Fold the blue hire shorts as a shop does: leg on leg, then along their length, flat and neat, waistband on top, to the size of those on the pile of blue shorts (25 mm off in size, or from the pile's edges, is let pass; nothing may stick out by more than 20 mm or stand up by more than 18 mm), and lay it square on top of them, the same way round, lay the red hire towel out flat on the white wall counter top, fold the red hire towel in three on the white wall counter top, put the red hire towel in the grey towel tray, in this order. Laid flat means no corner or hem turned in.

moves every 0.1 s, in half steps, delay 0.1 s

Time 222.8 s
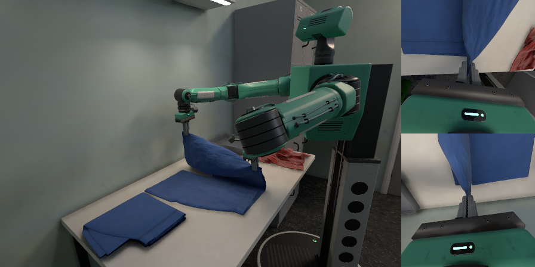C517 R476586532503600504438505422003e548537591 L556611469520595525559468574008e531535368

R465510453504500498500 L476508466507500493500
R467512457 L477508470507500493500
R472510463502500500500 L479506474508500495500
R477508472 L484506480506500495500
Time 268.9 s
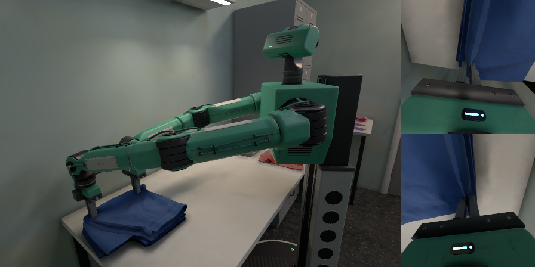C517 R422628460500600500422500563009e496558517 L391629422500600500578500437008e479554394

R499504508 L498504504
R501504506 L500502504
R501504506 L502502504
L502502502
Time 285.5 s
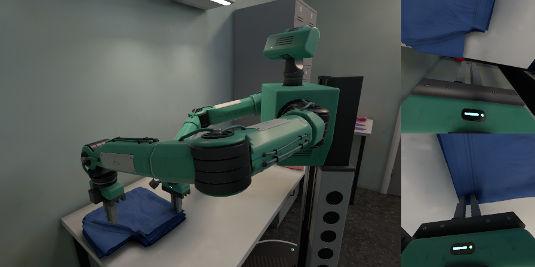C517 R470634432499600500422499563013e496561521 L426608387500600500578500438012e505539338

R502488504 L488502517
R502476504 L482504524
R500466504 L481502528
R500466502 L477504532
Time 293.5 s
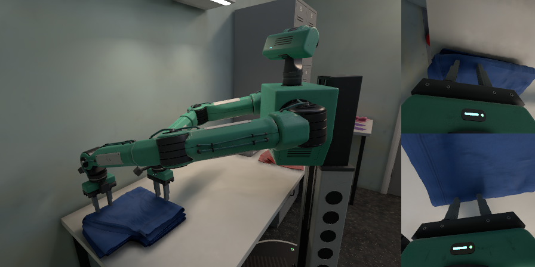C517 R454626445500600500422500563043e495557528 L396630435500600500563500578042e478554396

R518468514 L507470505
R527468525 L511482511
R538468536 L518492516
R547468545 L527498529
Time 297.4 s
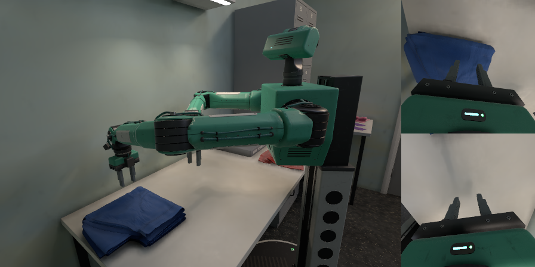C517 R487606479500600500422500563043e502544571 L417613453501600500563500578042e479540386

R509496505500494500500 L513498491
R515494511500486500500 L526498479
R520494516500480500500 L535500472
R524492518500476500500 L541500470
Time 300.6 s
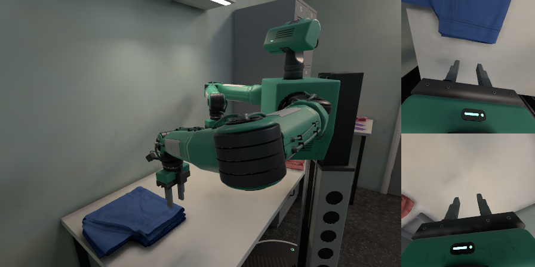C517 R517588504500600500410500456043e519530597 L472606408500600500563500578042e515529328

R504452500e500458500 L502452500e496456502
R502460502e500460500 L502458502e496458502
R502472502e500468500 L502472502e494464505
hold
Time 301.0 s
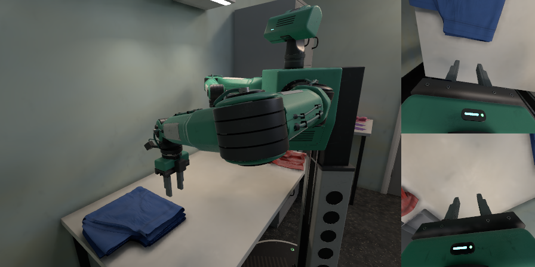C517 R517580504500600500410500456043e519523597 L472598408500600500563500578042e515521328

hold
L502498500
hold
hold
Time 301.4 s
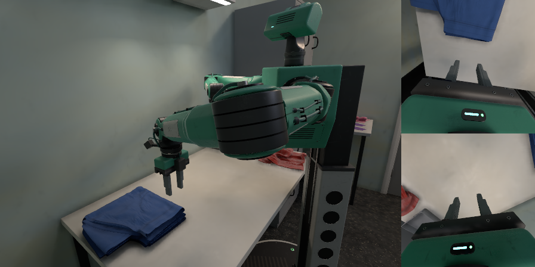C517 R517580504500600500410500456043e519521597 L472597408500600500563500578042e515519329

B499500499
B495499491
B486497478
B476496463
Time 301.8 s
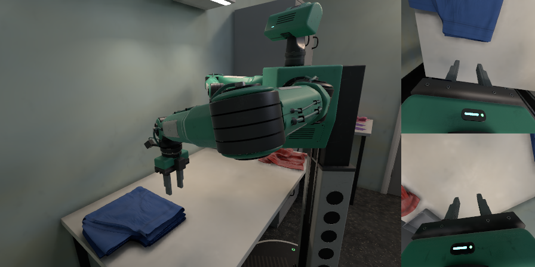C517 R518580505500600500409500458043e521521597 L472598410501600500564499577042e514519329

B468495450
B462494440
B456493433
B454493429
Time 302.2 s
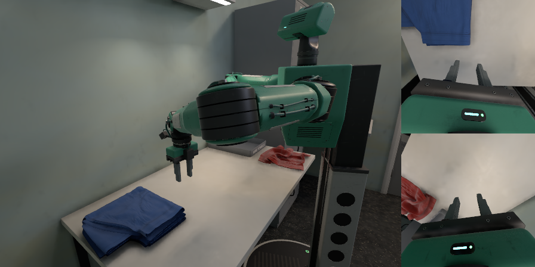C517 R541580518500600500404500473043e553521608 L480597432500600500575500566042e509519343

B453493427
B456494430
B459494436
B465494445
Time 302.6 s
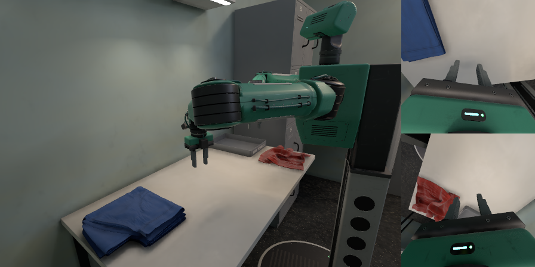C517 R573580530500600500400500493043e604521614 L496597458500600500587500548042e505519365

B472495457
B481497469
B491499485
hold
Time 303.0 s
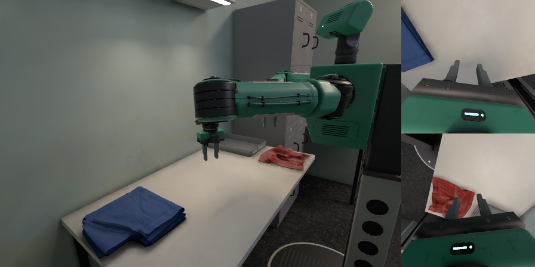C517 R592580533499600500400499505043e637521613 L507597471500600500593500538042e505519380

hold
hold
hold
hold
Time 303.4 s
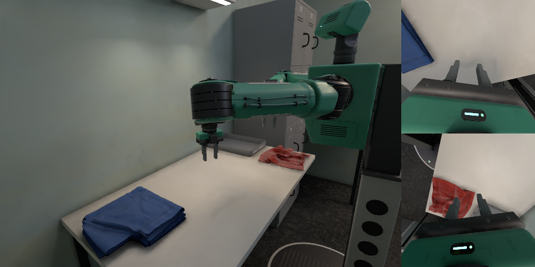C517 R591580533500600500400500505043e638521613 L505598471501600500593499538042e505519380

hold
hold
hold
hold
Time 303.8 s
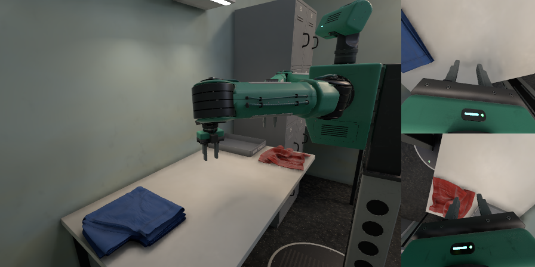C517 R591580532500600500400500505043e638521613 L506597470500600500593500538042e505519380

R512506517500506500497 L520498516500504500500
R522512536500510500500 L538498534500508500497
R529518551500514500500 L549500547500512500500
R532522557500516500500 L554500553500514500500
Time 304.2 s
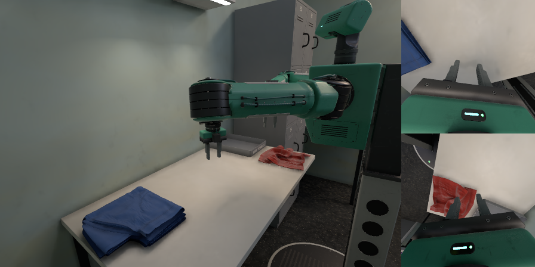C517 R594582537500600500401500510040e643522614 L511598475501600500594500534039e503519384

R532524559500518500500 L558502556500514502500e482494578
R535526563500520500496e590514513 L562504560500514500500
R537528567500522500500e593508509 L565504564500516500500
R537528571502522500500 L567506567502518500496
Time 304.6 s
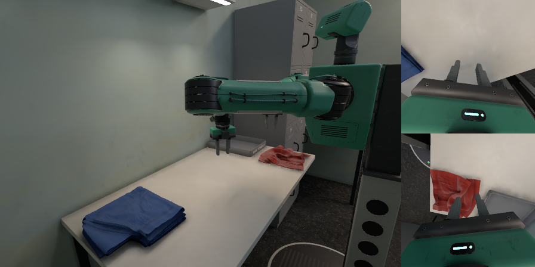C517 R600587551500600499403500524036e661526618 L523598488500600500597500524039e499518400

R537532571502522500500 L571510569502518500500
R535530569500522500496 L572508571500518500500
R535532567500522500500 L572508571500520500500
R533530563502520500500 L570508571500520500500
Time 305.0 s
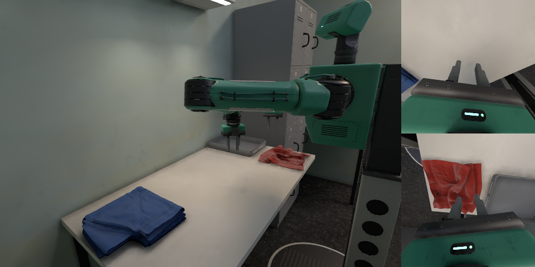C517 R607594566500600499408500540032e682528618 L538601504500600500599500510035e497519421

R528528557502518500500 L569510569500518500500e514508601
R527528551502518500500 L567510566502518500496e522510598
R525528548500518500500e543502490 L565512564502518500500e524512592
R523526544500518500500e537498490 L560510560502518500500e527514584
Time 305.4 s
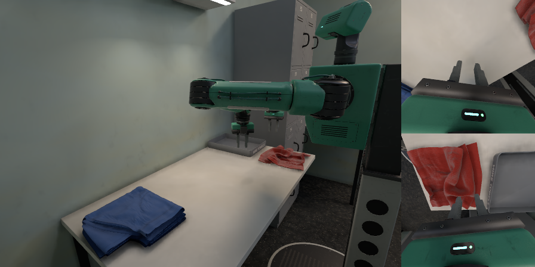C517 R613601579500600500415500553032e696530616 L552603519500600500600500496031e501521443

R522524542502518500500 L556510559502518500500e530514579
R522528542502516500500 L552514555500516500500e532518573
R520528542500516500500 L547514551500516500500e533518569
R520526542500518500500 L547514549500516500500e533514563
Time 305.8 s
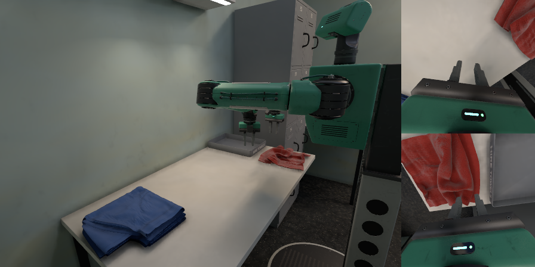C517 R618608589500600500422500563032e704530613 L564606532500600499599500483031e507524461

R520526540502516500500 L547518549502518500500
R520528538502516502500 L547524549502518500500
R518526534500514502500 L547524549502516500500
R517526532500514500500 L545528550500516500500
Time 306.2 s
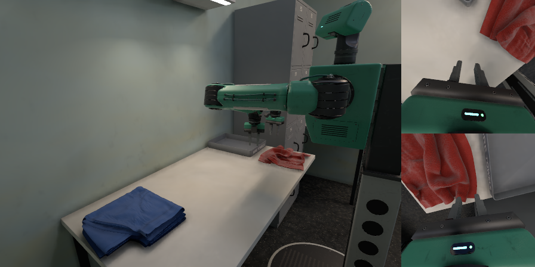C517 R622614598500600500431500572032e710531611 L574611544500600500596500471031e515528475

R513524529500512500500 L543530546500516500500
R510524523502510500500 L539530542502516500500
R510524517502508500500 L534528537502514500500e540520540
R507522513500508500500 L531528531502512500500e540518538
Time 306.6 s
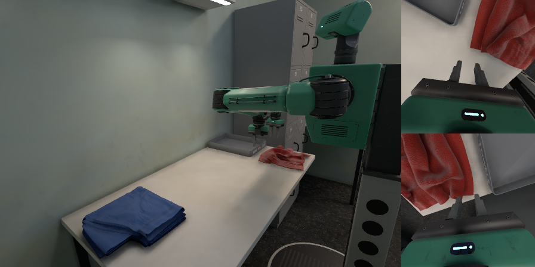C517 R624620604500600500437500578032e712532610 L582617554500600500591500460031e524534485

R505520510500506500500 L525526526500510500500
R503522508500504500500 L518526518500506500500
R503522506 L511524511502504500500
R503522506502502500500 L509524507
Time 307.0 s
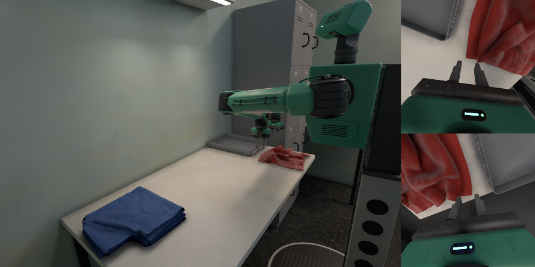C517 R625625607500600500440500580032e711532610 L587624560500600499589500454031e530538492

R502520504502502500500 L507524505500502500500
R504518502500502500500 L506524503500502500500
R502514502 L504520502
R500510500500502500500 L502516500
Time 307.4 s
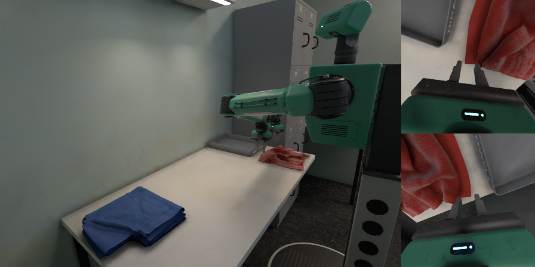C517 R626630608500600500441500581032e710534611 L589629561500600500588500453031e533542493

hold
L502500498
hold
hold
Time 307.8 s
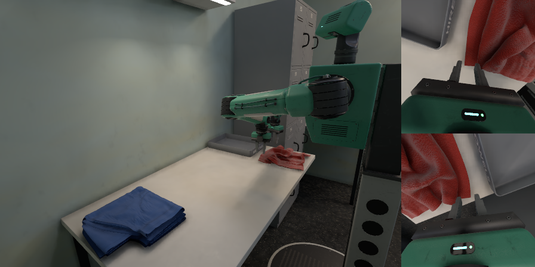C517 R626631608500600500442500581032e709534611 L589631562500600500588500453031e534543493

L500498498
hold
R500498496 L498498496
hold
L500498496
R500496496
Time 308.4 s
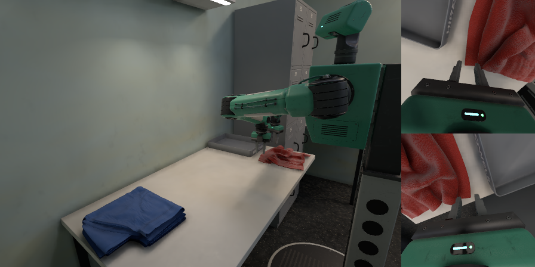C517 R626631608500600500442500581032e709534611 L589631561500600500588500453031e534543493

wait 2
R500506496 L500506496
R500514496498500498500 L500514498498500498500
R502518496496500496500 L500520498495500494500
R502520496495500494500 L500522500
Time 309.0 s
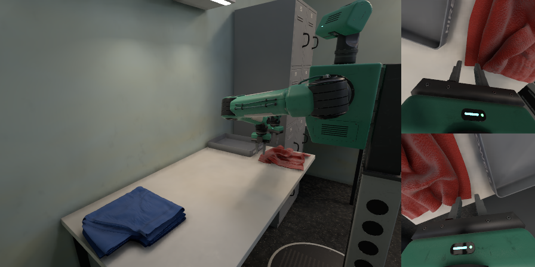C517 R626632608501600499442501581032e708535611 L588632561500600499588499453031e534545493

R502520496 L500524498498500496500
R500520496498500496500 L502522498498500496500
R500518496498500496500e479504508 L502518498498500496500e508512503
R500516496 L500516498
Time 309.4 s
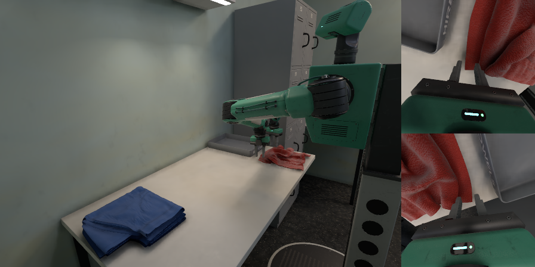C517 R626637607504600496442505581032e705537612 L588638562504600496588495453031e535549493

R500512498 L500512498500500498500
R502510496 L502512498
R502508496 L500510498
R502508498 L500508496
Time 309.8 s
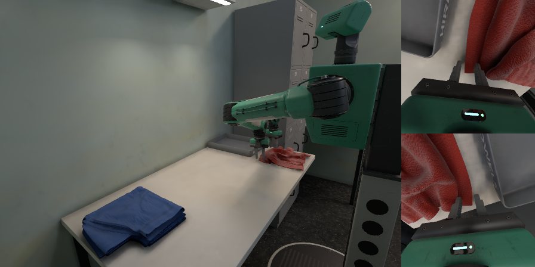C517 R626641607505600496442506581032e703537613 L589641562506600496588493453031e536551493

R502506498 L500508496
R502504498 L502506498
R502504498 L502504498
R502504498
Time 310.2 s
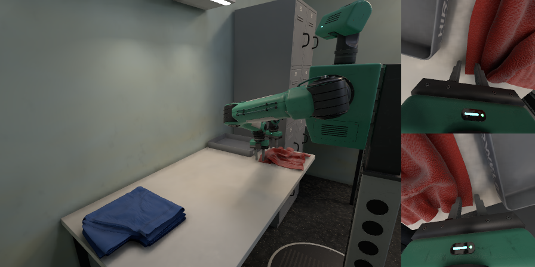C517 R626642607505600496442506581032e702538613 L588643562506600496588493453031e536552493

R502504498 L500502498
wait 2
L500502498
R502504498500500500494 L500504498500500502495
R504504496 L502504496
R503504494502500500492 L504504496500500500494
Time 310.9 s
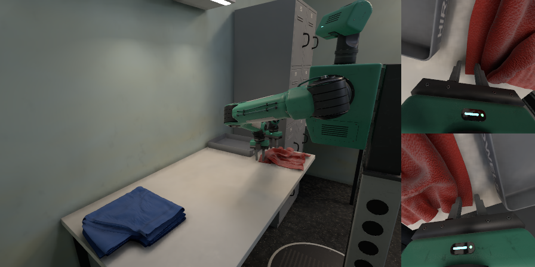C517 R626642607505600495442507581031e702538613 L589644562505600496588493453028e537553493

R504504496 L504504496
R504504496502500500494 L504504496500500500494
R505504493
R505504493500500500496 L504504496500500502495
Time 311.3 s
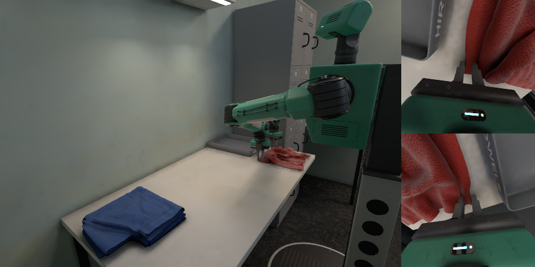C517 R626642606505600495442507581017e702538613 L589643561506600495588493453018e537553493

R505504493 L505504493
R505504493502500500493 L507504493500500500493
R507504489502500500493 L507504491500500500493
R507506489 L509506491500500500495
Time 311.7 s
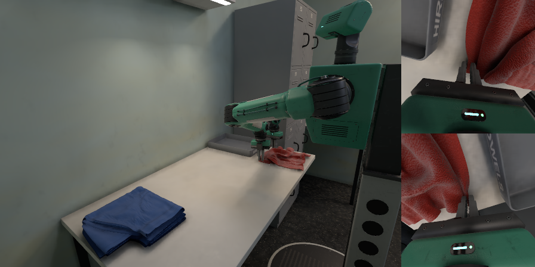C517 R627642606505600495442507581005e703538613 L590643561505600496588493453009e537552494

R507504491 L507506493500500500495
hold
hold
hold
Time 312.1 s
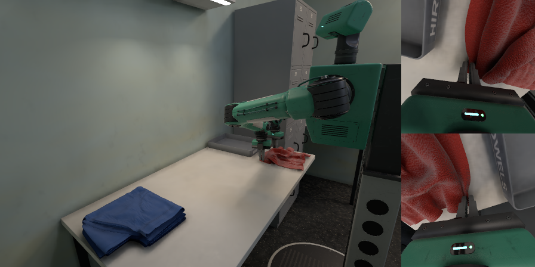C517 R627642604505600496442506581005e704538613 L591643560505600496588494453006e537552494

hold
R504500498 L502502496
R504492498 L502496496
R502484498 L502488496
R502478498 L502480496500500500490
R502474498 L500476496
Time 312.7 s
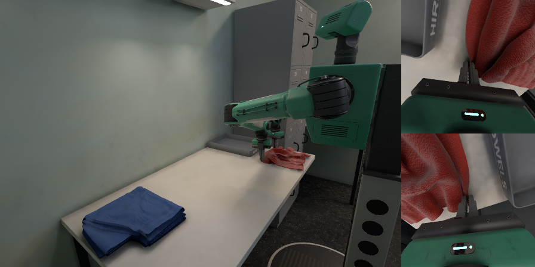C517 R628640604505600496442506581005e705537612 L591641560505600495588493453003e536551493

R502472496 L500472496e496480502
R500468496 L500468496
R500466496500498500500 L501464494502502500500
R501462494502494502500 L501462492502504502500
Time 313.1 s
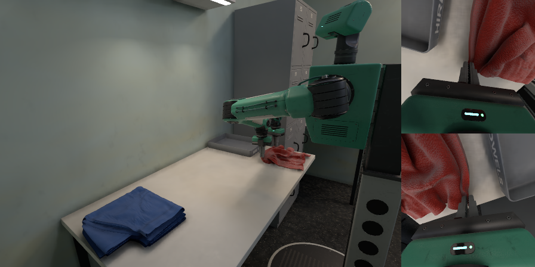C517 R628635604505600496442506581005e707535612 L591636560505600495588494453003e535548493

R503458490502494504500 L501460492502506504500
R503456490502492504500 L501458490502506504500
R503458490502492504500 L503456488502506504500
R503460490502492504500 L501458488504506504500
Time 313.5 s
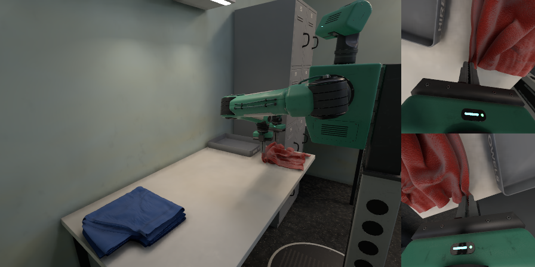C517 R628626603503600498438503578005e713532610 L591626558503600497586496449003e532541493

R501462490502492504500 L501464488504506504500e494468501
R501468492502492502500 L501470490502506502500e496476500
R503476494502494502500 L501476492500504502500
R501486494 L499486494500502502500
